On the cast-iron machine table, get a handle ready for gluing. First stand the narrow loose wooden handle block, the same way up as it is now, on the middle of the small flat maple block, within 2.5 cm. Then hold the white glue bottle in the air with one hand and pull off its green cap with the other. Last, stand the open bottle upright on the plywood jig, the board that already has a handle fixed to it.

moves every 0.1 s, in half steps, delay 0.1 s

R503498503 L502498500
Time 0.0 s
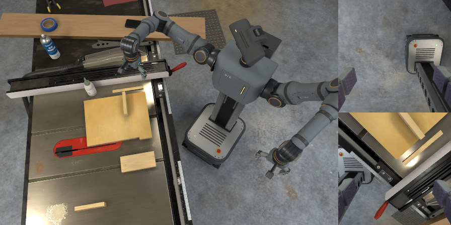C565 R455788439500600500419500559106e487764506 L610788315500600500419500559106e668718371

R503496503e500496500 L502496500
R503488503e500488500 L504488501e498488500
R503476503e500474500 L504476501e500478498
R503462503e500460500 L504462501e500464498
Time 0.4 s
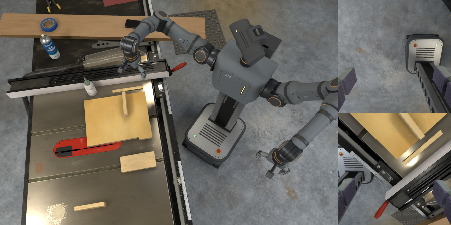C565 R455786439500600500419500559106e488762506 L610786315500600500419500559106e668716372

R504450501e506440501 L503450503e498452500
R502440500e512418503 L501440502e495444503
R502436500e514412503 L502438500e493442502
R501438502e510422502 L502440500e496444501
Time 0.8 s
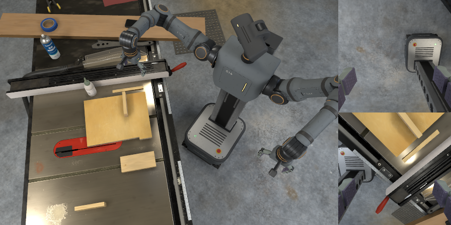C565 R455777439500600500419500559106e489749507 L610776315500600500419500559106e667707372

R502444500e504440501 L504446501e498448500
R504448501e500448500 L504448501e498448500
R504448501e500448500 L502448500e498448500
R503446503e502446500 L501446502e498448500
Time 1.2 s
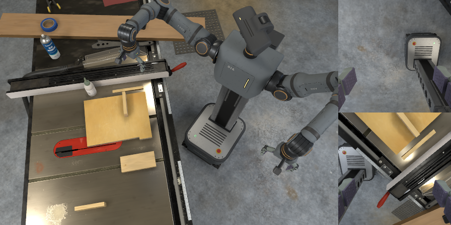C565 R455766439500600500419500559106e490739507 L610766315500600500419500559106e667697372

R503448503e498452500 L501450502e498450500
R503450503e500450500 L503450503e499450498
R504450501e500448500 L504450501e499450498
R502448500e500446500 L504448501e499450498
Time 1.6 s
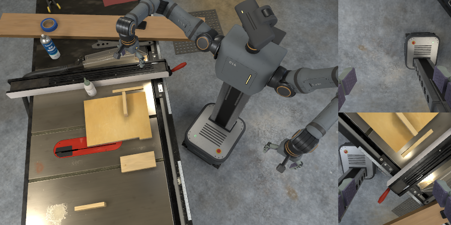C565 R455756439500600500419500559106e490730507 L610756315500600500419500559106e667688372

R502446500e500446500 L502448500e498448500
R501446502e500446500 L502448500e498446500
R503448503e500450500 L502448500e498448500
R503450503e500450500 L503448503e498450500
